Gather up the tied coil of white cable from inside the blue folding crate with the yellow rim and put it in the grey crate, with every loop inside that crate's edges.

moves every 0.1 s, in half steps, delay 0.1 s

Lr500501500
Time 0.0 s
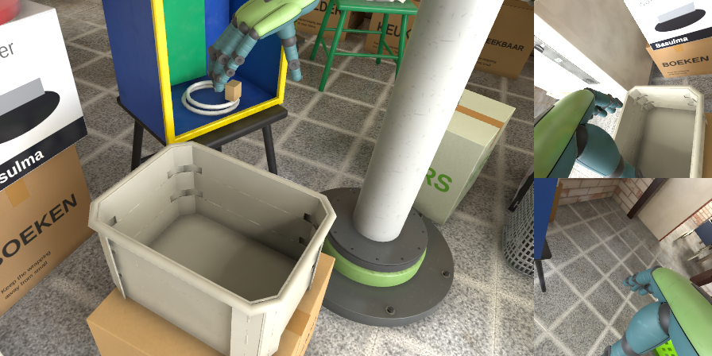C541 R538551592500600500402500520096t515488623i521606624m504606625r487607622l472604602e637514552 L498567375500600500597500523096t515512623i521394624m504394625r487393622l472396602e606523367

L497508516502502500500t500494501i500506501m500506500r500506500l500504502
L492518537504506501500t500489501i500511501m500512500r500512500l500509504
L488530559504512501500t500488501i500512501m500512500r500512500
L484540576506514499500t500487500i500512500m500512500r500512500
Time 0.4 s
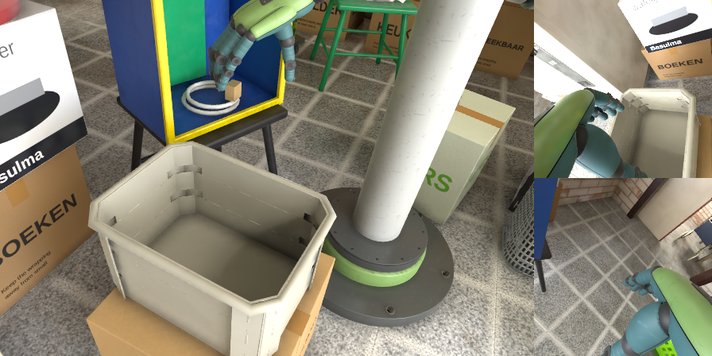C541 R538551592500600500402500520096t515488623i521606624m504606625r487607622l472604602e637514552 L496571383500600502598500518082t515502624i521405626m504404625r487404622l472403606e604525370

L482546588506516499500t500488500i500511500m500512500r500512500l501506503
L481546592506518501500t500496500i500499500m500503500r500505500l501507503
L482546590506518501500t500488500i500505500m500504500r500506500l501510502e469516522
L481548594508518500500t500498500i500503500m500503500r500502500l500505501e458512504
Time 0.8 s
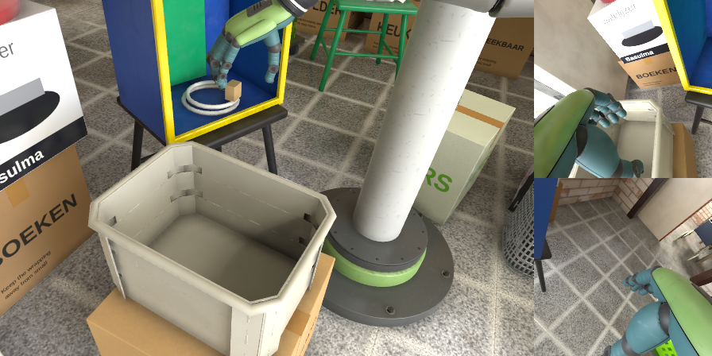C541 R538551592500600500402500520096t515488623i521606624m504606625r487607622l472604602e637514552 L493580400501600506600499507066t515493624i521411626m504413625r488414622l473410609e600528375

L484548591508516500500t500497500i500503500m500505500r500503500l500504500e458512508
L483548593506518499500t500499500i500501500m500501500r500502500
L485544595506518499500t501483498i500508499m500504499e452512517
L486544597508518500500t499500500i500502500m500501500e445510511
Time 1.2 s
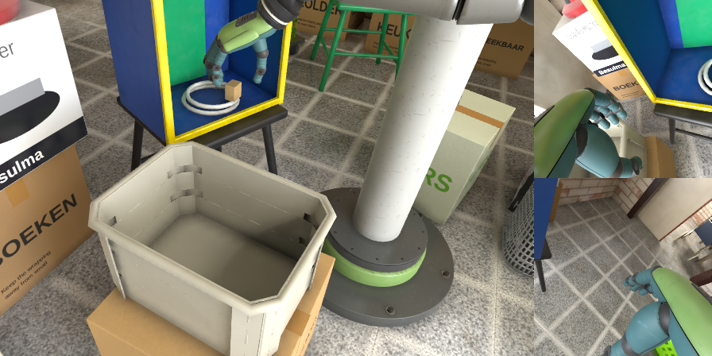C541 R538551592500600500402500520096t515488623i521606624m504606625r487607622l472604602e637514552 L489590421503599510600498493056t515487625i521416626m504417625r488417622l473416609e591531379

L487542593509518498500t500496500i500503500m500503500e446510516
L489540596509518498500t499509500i500498500m500499500e440508516
L491540596511518498500e435506517
L493540596511518496500t500505500m500499500e429502518
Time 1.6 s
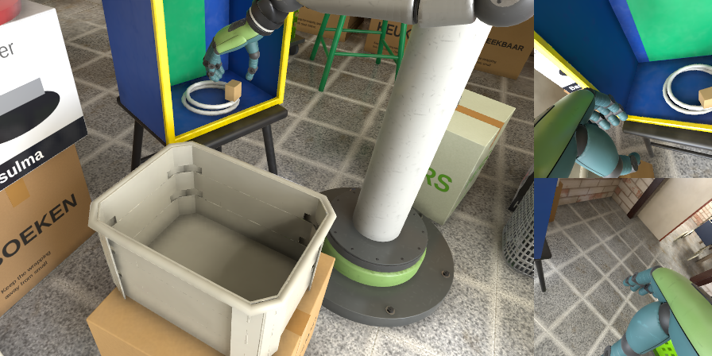C541 R538551592500600500402500520096t515488623i521606624m504606625r487607622l472604602e637514552 L486600442506599516598497479051t515485624i521419625m504419625r488418622l473416609e578533382

L492538598511518496500e422498521
L493538596509518496500e424496532
L495540593509516496500e437496550
L495540593509514496500
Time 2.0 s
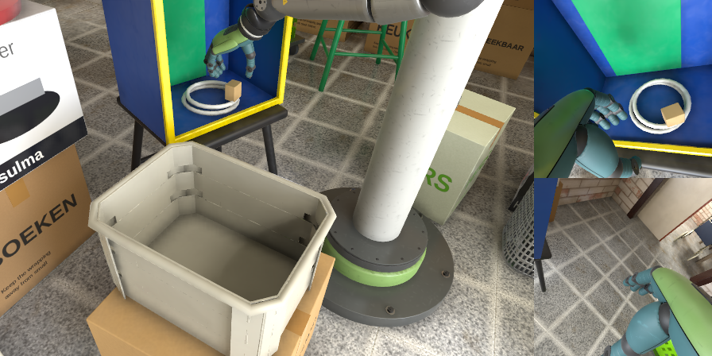C541 R538551592500600500402500520096t515488623i521606624m504606625r487607622l472604602e637514552 L485609463512597521594496466055t515488624i521418625m504418625r488418622l473416609e562533388

L495540587507512497500
L495540575504510499500
L496536558502508498500
L495532544502504500500
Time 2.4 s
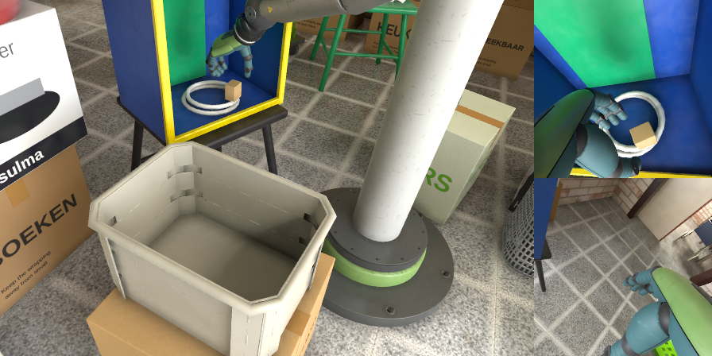C541 R538551592500600500402500520096t515488623i521606624m504606625r487607622l472604602e637514552 L484618481516596524590495458055t515488624i521418625m504418625r488418622l473416609e551532403

L498522528
L500510510
hold
hold
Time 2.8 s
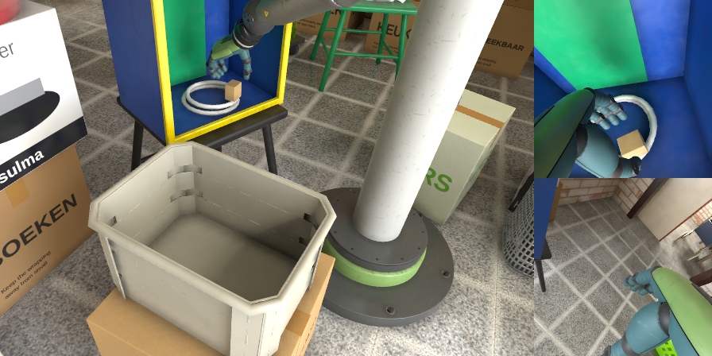C541 R538551592500600500402500520096t515488623i521606624m504606625r487607622l472604602e637514552 L484622486516595525590496457055t515488624i521418625m504418625r488418622l473416609e546529411

hold
L502508498t500506500i500494500m500494500r500494500l500494500
L504514499502498500500t500507500i500493500m500493500r500493500l500495500
L504520499
L504524499502498500500l500498499
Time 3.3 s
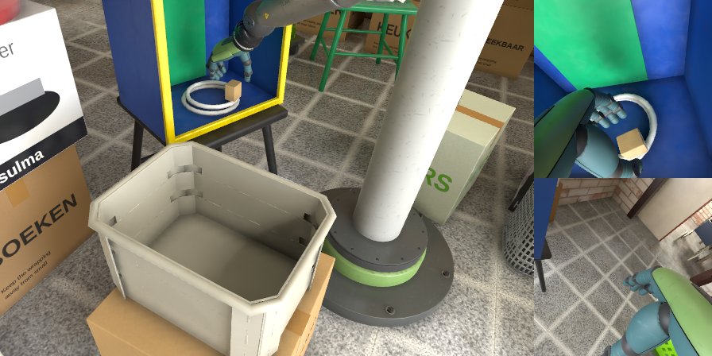C541 R538551592500600500402500520096t515488623i521606624m504606625r487607622l472604602e637514552 L484624486516595526590497458066t515493624i521413625m504412625r488412622l473411609e546529413

L502526498502498500500e481490512
L504528499502498500500t500496500i500503500m500503500r500503500l500503500e474486517
L502530500t500490500i500509500m500509500r500508500l500509501e470482529
L507532506t500487500i500512500m500512500r500512500l500514501e464474546
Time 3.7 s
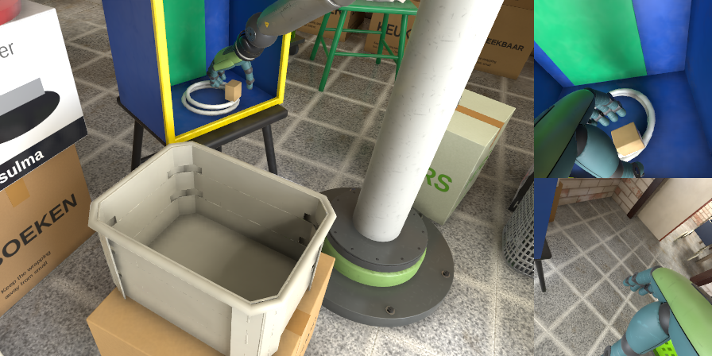C541 R538551592500600500402500520096t515488623i521606624m504606625r487607622l472604602e637514552 L485629486515595527591497459067t515494624i521412625m504412625r488411622l473410609e543527415

L498524500t500488500i500512500m500512500r500512500l500512500
L491510492t500490500i500511500m500512500r500512500l500509500
Lt500499500i500501500m500501500r500506500l500503500
L502500500500500500500t501492498i500504499m500501499r500504500l500503500
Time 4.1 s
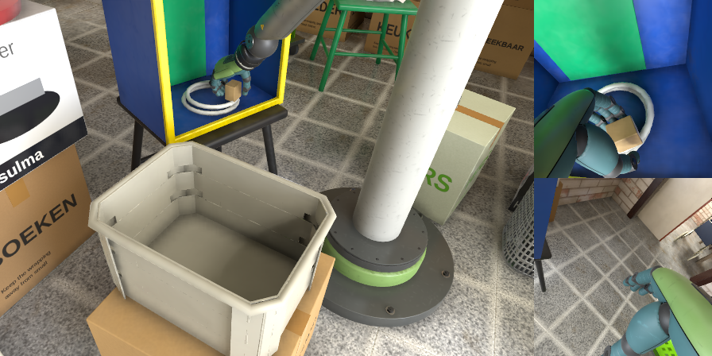C541 R538551592500600500402500520096t515488623i521606624m504606625r487607622l472604602e637514552 L484633486515595528591498459038t515480624i521427625m504426625r488426622l473426609e536522424

Lt501484496i500509498m500504498r500503500l500503500
Lt502478494i500513497m500508498r500504500l500504500
Lt501483495i500511498
Lt502483495i499512497m500506499r500503500l500503500
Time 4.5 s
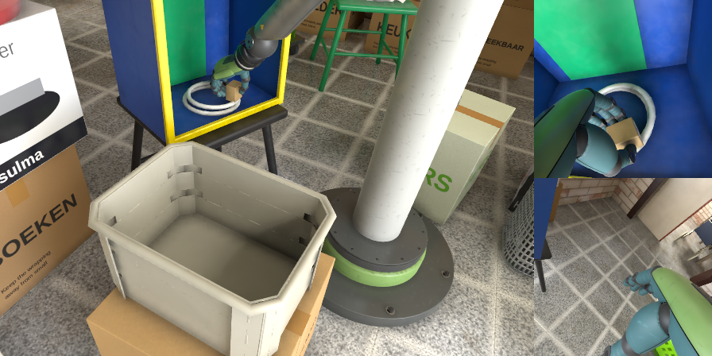C541 R538551592500600500402500520096t515488623i521606624m504606625r487607622l472604602e637514552 L484634486515595528591498459026t515471623i521431625m504429624r488431622l472430609e536522424

Li499512497r500503500
Lt502482495i499513497m500506499l500502500
Lm500506499l500502500
Lt502481494i500513497m500507499r500502500
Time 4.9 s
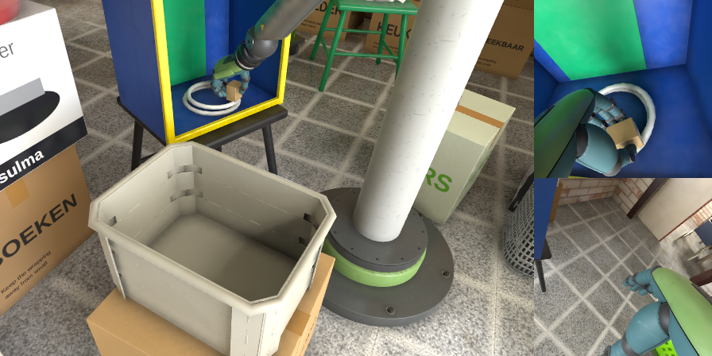C541 R538551592500600500402500520096t515488623i521606624m504606625r487607622l472604602e637514552 L485633486515595528591498459025t516471623i521432625m504430624r487433622l472433609e536522424

hold
L506496499
L502482488500502500500
L491466474502504500500e523528417
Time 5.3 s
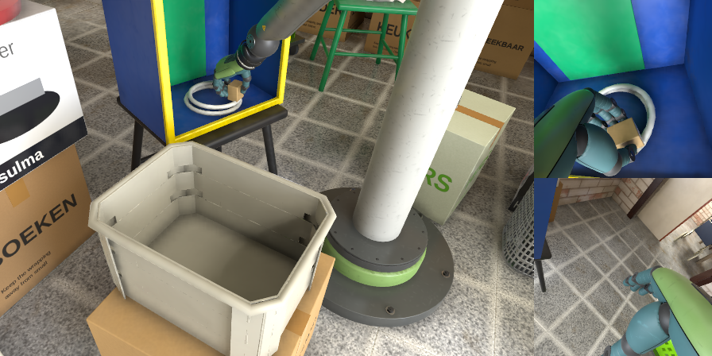C541 R538551592500600500402500520096t515488623i521606624m504606625r487607622l472604602e637514552 L486633486515595528591497459025t516471623i521432625m504431625r487434622l472434609e537523422

L492456468e524524411
L503444456e537522399
L509434436500496498500
L516434424498488498500
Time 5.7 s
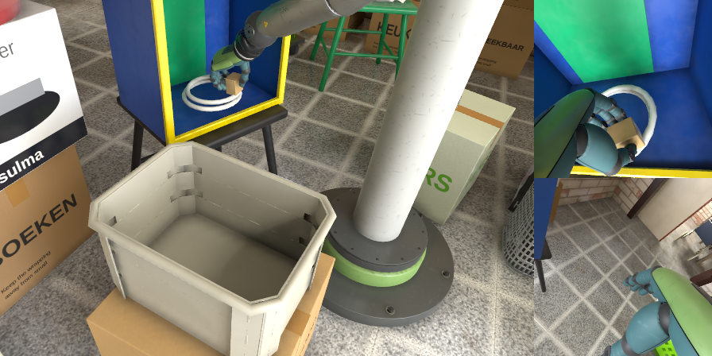C541 R538551592500600500402500520096t515488623i521606624m504606625r487607622l472604602e637514552 L485622476516595527591497458025t516471623i521431625m504430626r487435622l472434609e544529402

L523436417498482498500
L529442410496476497500t500482494r500501499e585506423
L527450406497474495500e583500435
L528458404495472495500e577494440
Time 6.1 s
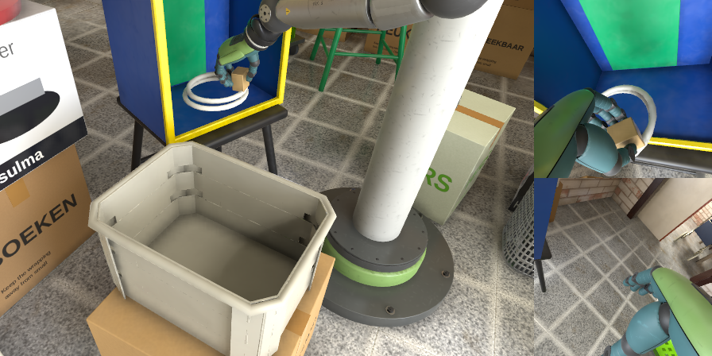C541 R538551592500600500402500520096t515488623i521606624m504606625r487607622l472604602e637514552 L490609457514595527596494472025t516471623i521431625m504430626r487435622l472434609e559532382

L524462403497472495500
L522466400497472495500
L519470396497470495500
L515474397498472498500
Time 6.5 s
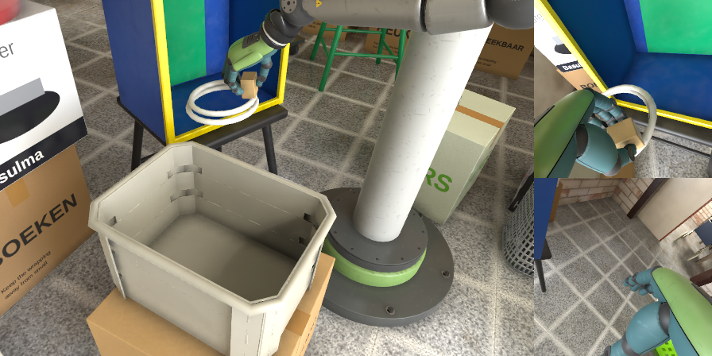C541 R538551592500600500402500520096t515488623i521606624m504606625r487607622l472604602e637514552 L495601435512596527599490493025t515471623i521431625m504430626r487436621l472434609e575529368

L511478394500472498500
L509480394501472496500m501508497
L507482393499472496500e532468451
L506484391499472496500
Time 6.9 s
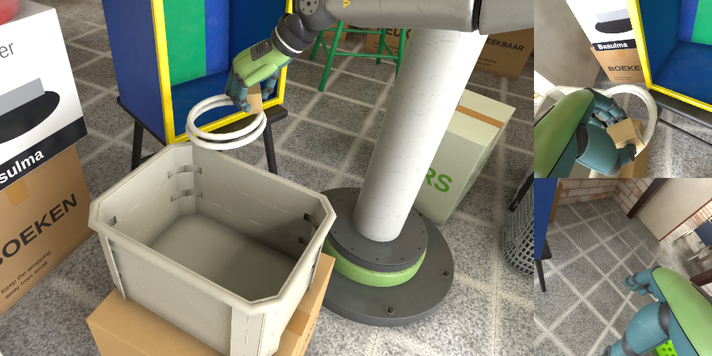C541 R538551592500600500402500520096t515488623i521606624m504606625r487607622l472604602e637514552 L498597411508595529598487515025t515471623i521431625m504430626r487436621l472434609e586523358

L506486389500472498500
L506488391500472498500
L507490393499472496500
L507492404499474496500
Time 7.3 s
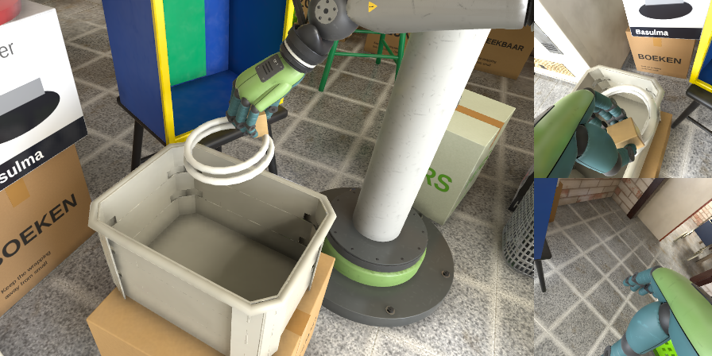C541 R538551592500600500402500520096t515488623i521606624m504606625r487607622l472604602e637514552 L499594387504595530592485535025t515471623i521431625m505430626r487436621l472434609e593516349

L507494416498478498500
L505498434498482498500
L506498452498486498500
L503498474
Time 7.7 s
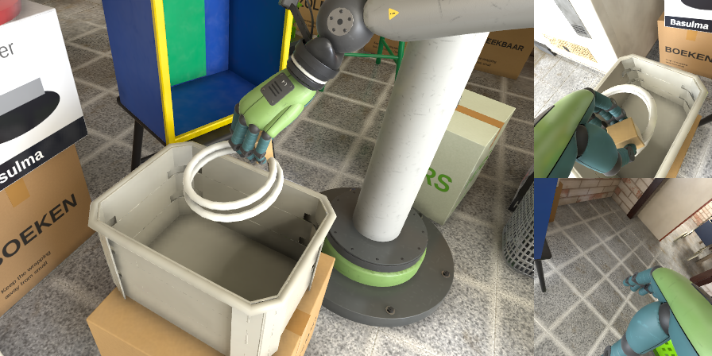C541 R538551592500600500402500520096t515488623i521606624m504606625r487607622l472604602e637514552 L500593370502595530585483549025t515471623i521431625m505430626r487436621l472434609e596511344

L502498492500496500500
hold
hold
L498526500t502482495e491508504
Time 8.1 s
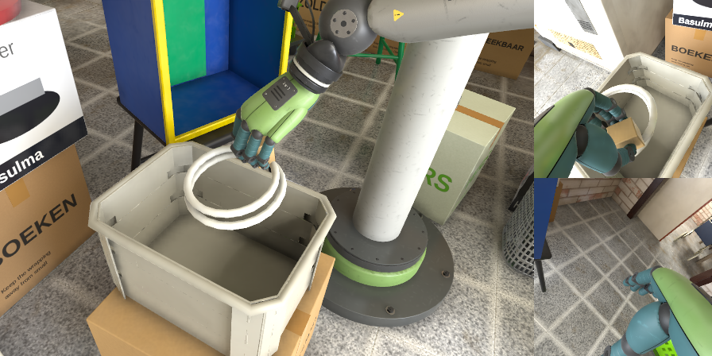C541 R538551592500600500402500520096t515488623i521606624m504606625r487607622l472604602e637514552 L500592368501595531584482552025t515471623i521431625m505430626r487436621l472434609e597511344

L498554500
L496576497
L496588497498500502500
L498596500
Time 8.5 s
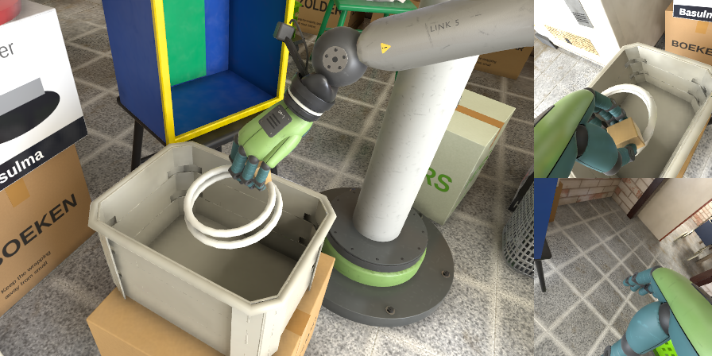C541 R538551592500600500402500520096t515488623i521606624m504606625r487607622l472604602e637514552 L500605368501595531584482552025t516471623i521431625m505430626r487436621l472434609e594515347

L498602500
L498602500
L498600498
L498596498
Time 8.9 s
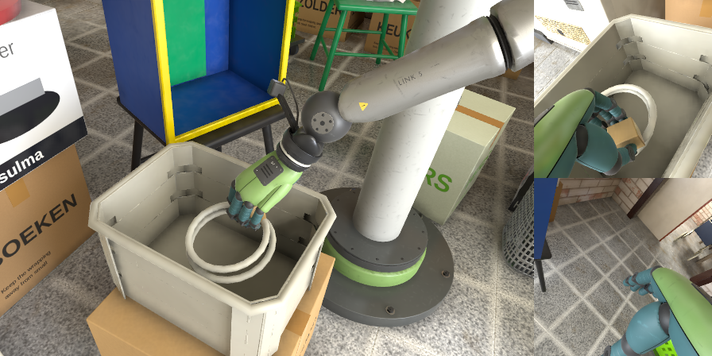C541 R538551592500600500402500520096t515488623i521606624m504606625r487607622l472604602e637514552 L499628368501595530584483552025t516471623i521431625m505430626r487436621l472434609e586523357

L500594500498500500500
L500582500m500509496
L502570500
L502554498500500500500
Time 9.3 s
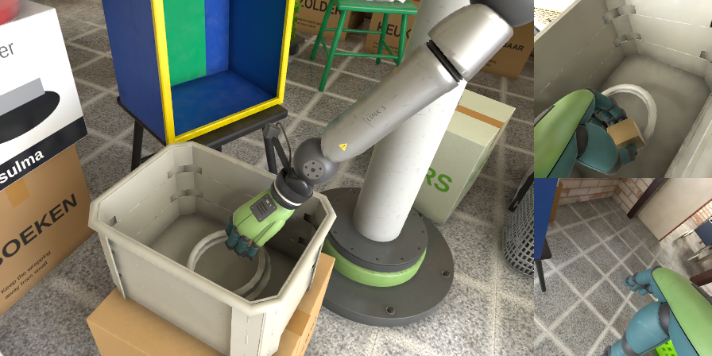C541 R538551592500600500402500520096t515488623i521606624m504606625r487607622l472604602e637514552 L499647368501595530584483552025t516471624i521431625m504431625r487436621l472434609e571529368

L502542498
L500520492498500500500
L500504492
hold
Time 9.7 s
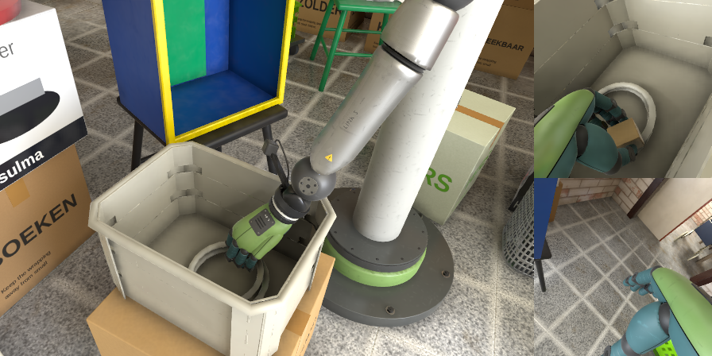C541 R538551592500600500402500520096t515488623i521606624m504606625r487607622l472604602e637514552 L499654367501595530584483551025t516472624i521432625m504431625r487436621l472434609e553529377

hold
hold
hold
hold
L502502500
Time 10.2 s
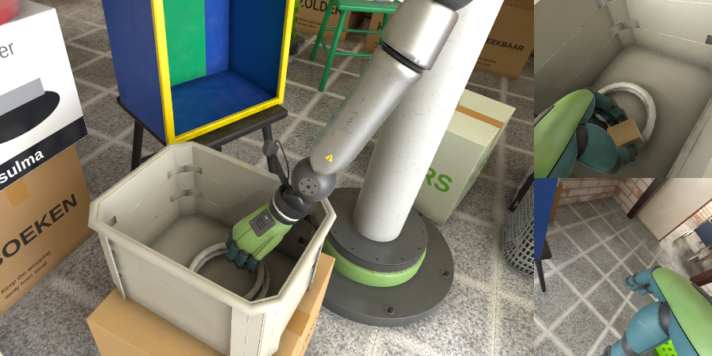C541 R538551592500600500402500520096t515488623i521606624m504606625r487607622l472604602e637514552 L499654367501595530584483552025t516472624i521432625m504431625r487436621l472434609e553529377

hold
hold
hold
L500498502t501489497i499506499m500504499
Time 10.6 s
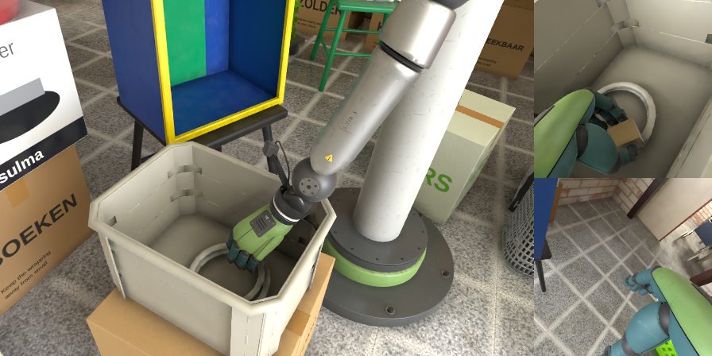C541 R538551592500600500402500520096t515488623i521606624m504606625r487607622l472604602e637514552 L500655367501595530584483552025t516472624i521432625m504431624r487436621l472434609e553529378

L501496504502498498500t500499500i500501500m500501500
L501484504t500501500i500499500m500499500r500499500l500499500
L498464502t500501500i500499500m500499500r500498500l500498500
L497442495t500501500i500498500m500498500r500497500l500497500
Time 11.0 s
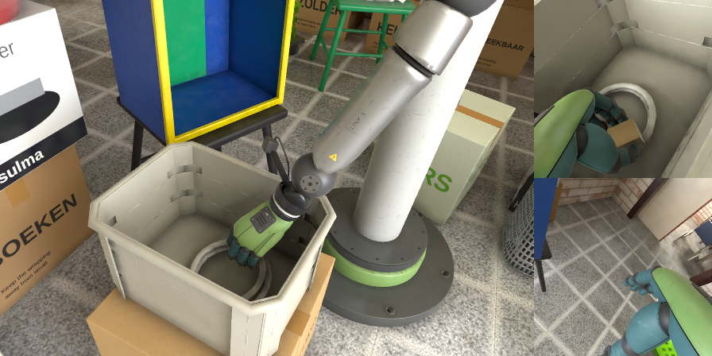C541 R538551592500600500402500520096t515488623i521606624m504606625r487607622l472604602e637514552 L500651368502595531583482552029t516474624i521430625m504430625r487435621l472433609e563529371

L495424495t500502500i500498500m500497500r500497500l500496500
L495412497t500509500i500492500m500492500r500489500l500489500
L492404498t500515500i500487500m500487500r500487501l501486500
L493404503t499514500m500488500r500487500l500486500
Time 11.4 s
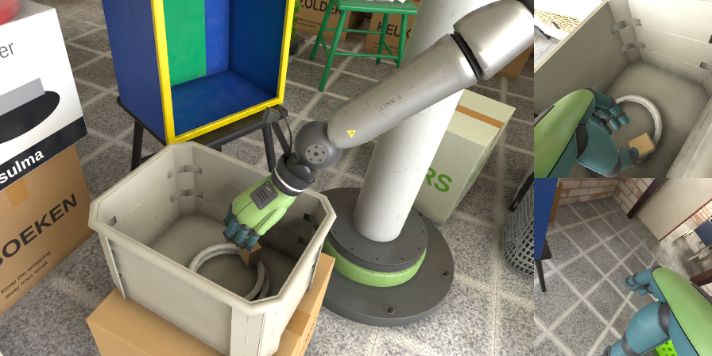C541 R538551592500600500402500520096t515488623i521606624m504606625r487607622l472604602e637514552 L499635367502595530583482552039t516479624i521425626m504424625r487428621l472425610e578527364

L494402501i500493500m500494500r500490500
L498408502l500496499
L497412504
L497420504l500499500
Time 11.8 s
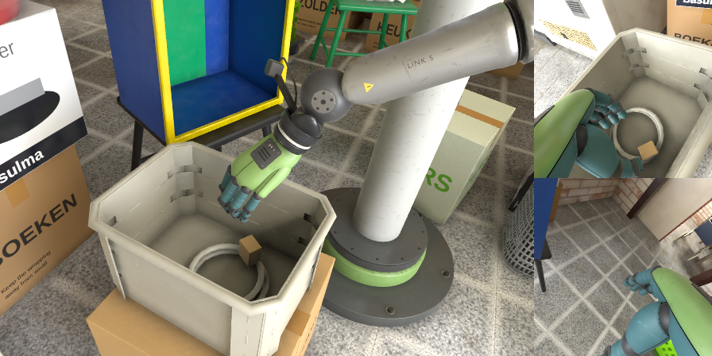C541 R538551592500600500402500520096t515488623i521606624m504606625r487607622l472604602e637514552 L498612367501595530583482552060t515490624i521416626m504416625r487415622l472414609e592520354

L497430504
L500452502
L500480502
hold
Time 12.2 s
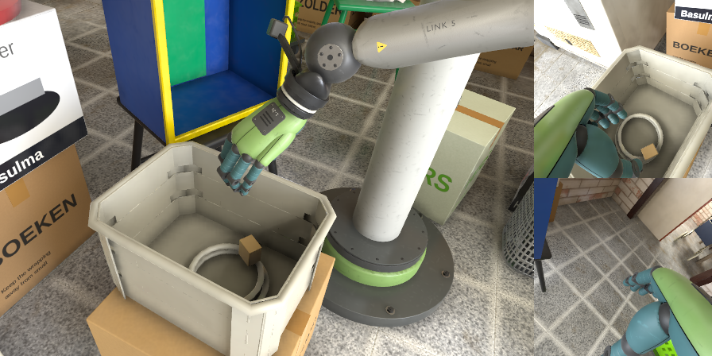C541 R538551592500600500402500520096t515488623i521606624m504606625r487607622l472604602e637514552 L498601367501595530583482552060t515491624i521416626m504416625r487415621l472413609e594517350

hold
hold
hold
hold
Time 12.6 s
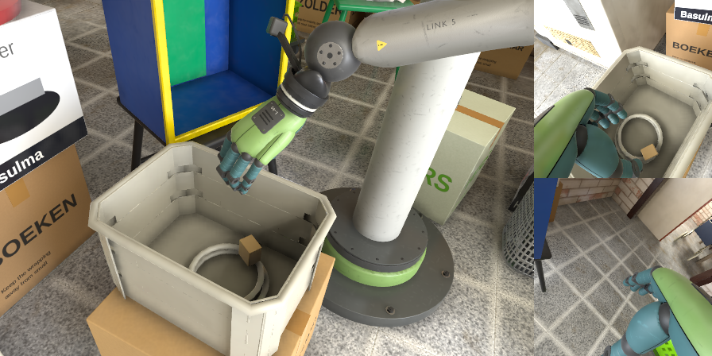C541 R538551592500600500402500520096t515488623i521606624m504606625r487607622l472604602e637514552 L497601367501595531584482552060t515491624i521416626m504416625r487415621l472413609e594516350

L498500500
hold
hold
hold
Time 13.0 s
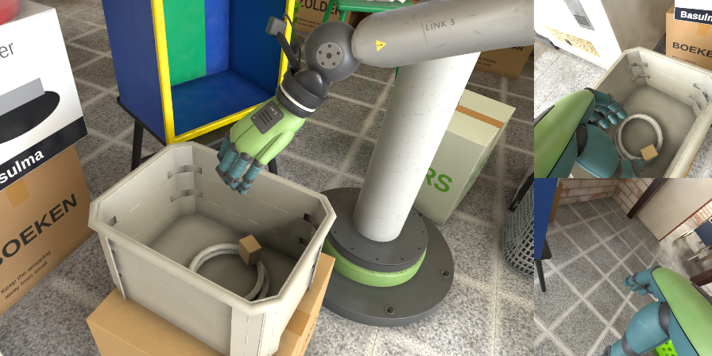C541 R538551592500600500402500520096t515488623i521606624m504606625r487607622l472604602e637514552 L497601367501595531584482552060t515491624i521416626m504416625r487415621l472413609e594516350

done
